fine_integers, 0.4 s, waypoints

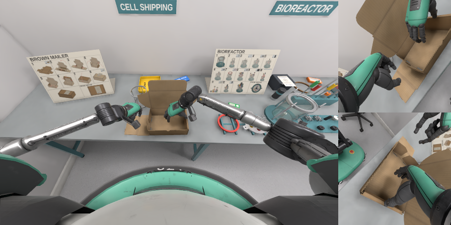R 424 -46 74, 11 -23 -97, -2 97 -23, 90, tips 15 -5 124, 21 100 126, 3 99 125, -12 100 122, -28 99 105. L 394 170 126, 6 6 -100, -91 41 -3, 17, tips 15 -24 124, 15 -70 125, 6 -43 74, -10 -40 66, -21 -39 60. Base. Head 0 54. Camera 80 0 639, 57 0 -82, 0 -100 0
42357,-4649,7399,-543,30161,-3504,8956,1519,-504,12427,2112,9953,12564,347,9950,12533,-1240,10004,12185,-2764,9945,10494,39444,17031,12648,-16673,25620,269,1747,1493,-2399,12399,1528,-6971,12549,595,-4322,7396,-971,-4012,6587,-2134,-3893,5966,0,0,0,-3,9481

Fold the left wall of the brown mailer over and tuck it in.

42271,-4792,6614,-378,30305,-3242,7483,1824,602,12629,2107,9948,12567,352,9970,12532,-1244,9999,12189,-2743,9926,10447,39498,17864,12884,-19539,24902,710,1748,1490,-2411,12399,1514,-6933,12541,572,-4372,7342,-980,-4044,6594,-2109,-3896,5973,20,13,3,-7,9481
